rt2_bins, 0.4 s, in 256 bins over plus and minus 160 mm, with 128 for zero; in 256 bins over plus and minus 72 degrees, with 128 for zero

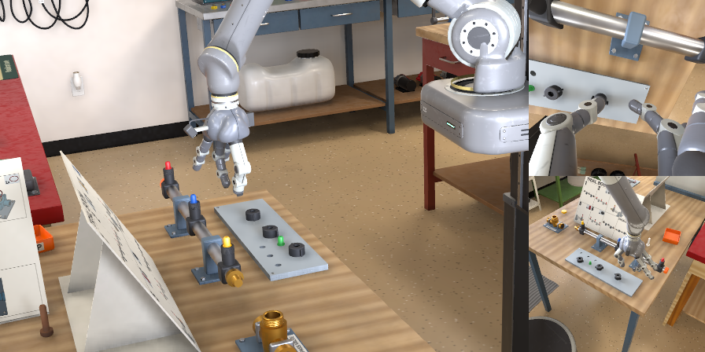R 514 -327 95, 0 0 -100, 27 -96 0, 41, tips 0 -33 176, 30 124 157, 0 31 178, -30 122 160. Base. Camera 786 1535 735, -17 -93 -32, -98 21 -7

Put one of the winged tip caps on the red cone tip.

0 102 150 106 128 128 179 187 128 128 128 128 128 128 128 128 128 128 128 128 128 128 128
